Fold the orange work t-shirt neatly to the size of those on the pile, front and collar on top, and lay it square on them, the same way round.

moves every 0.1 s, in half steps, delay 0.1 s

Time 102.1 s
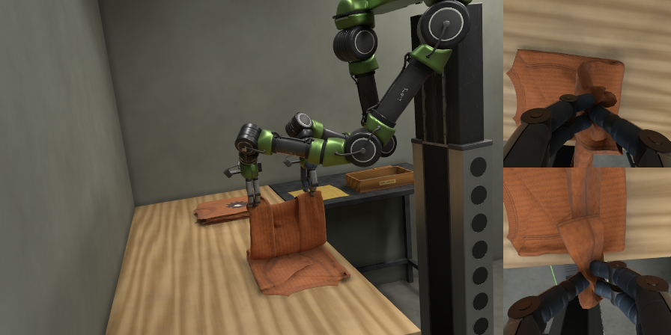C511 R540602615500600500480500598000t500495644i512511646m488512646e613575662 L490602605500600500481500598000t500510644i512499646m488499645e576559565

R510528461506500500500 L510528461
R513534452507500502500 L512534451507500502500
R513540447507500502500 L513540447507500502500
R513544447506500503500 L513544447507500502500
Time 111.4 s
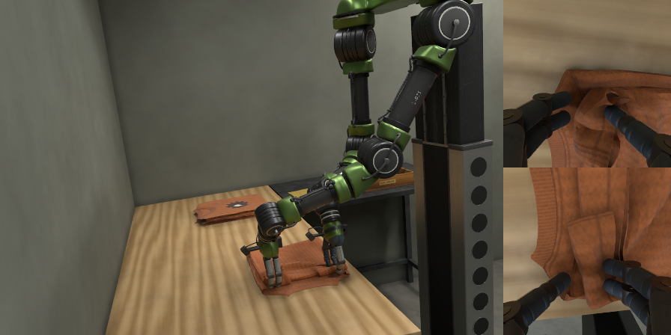C511 R549652573499600505480495598033t500474645i512524647m488524647e596576655 L498652562499600505481495598034t500526646i512475646m488475647e582564547

R505500490490500498500 L505500490490500498500t500498500
R505500487492500497500 L505500487493500498500
R503500486493500498500 L503500486493500498500
R505500485494500500500 L505500485494500500500
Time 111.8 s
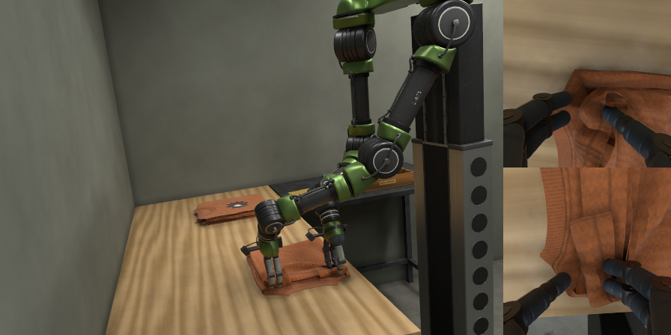C511 R549652571500600499480501598033t500474645i512525647m488524647e596576656 L499652560500600499481501598032t500524645i512475646m488475647e582564548

R505500482494500500500i500499500m500499499 L505500482494500500500
R506500480 L506500480
R506500478496500498500 L506500480496500498500
R508500479 L508500479
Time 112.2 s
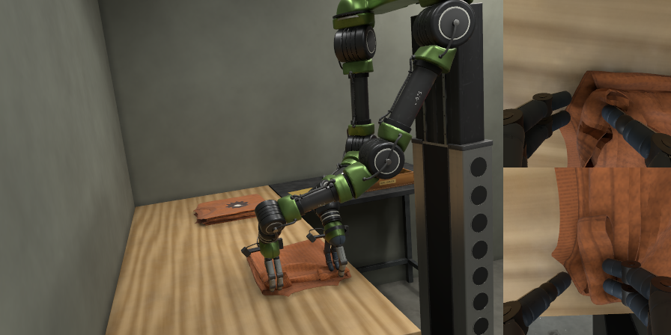C511 R550652568501600496480504598032t500474645i512524647m488524646e596576655 L500653557501600496481504598031t500524645i512475646m488475647e583564547

R506500480497500500500 L508498479497500500500
R506500480 L508498479t500501500
R505500479m500500501 L506498480
R505500479 L504498480
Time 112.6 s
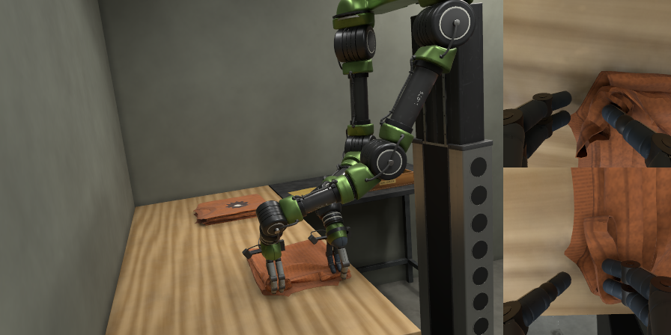C511 R551653564501600495480505598032t500474645i512524647m488524646e595576653 L501653553501600495481505598032t500525645i512475646m488475647e584565546

R506500480 L504498480
R506498480 L505498479
R506498480 L506498480
R506498480 L506498480
